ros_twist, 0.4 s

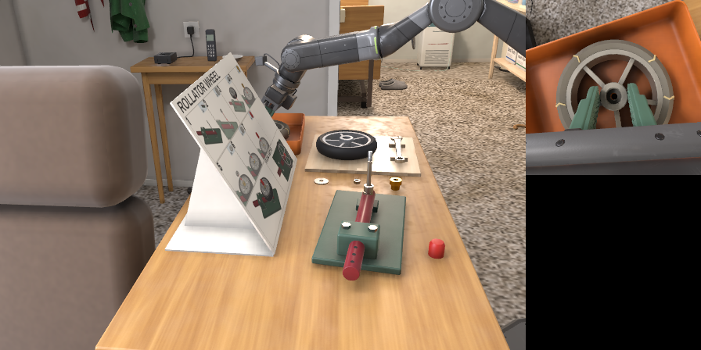R 780 -471 48, 45 -24 -86, -48 -87 -1, 33. Camera 952 790 457, -12 -91 -41, -99 15 -4

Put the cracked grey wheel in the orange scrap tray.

twist: {linear: {x: -0.002, y: -0.001, z: -0.001}, angular: {x: 0.00, y: 0.00, z: 0.00}}
gripper: {position: 0.054}
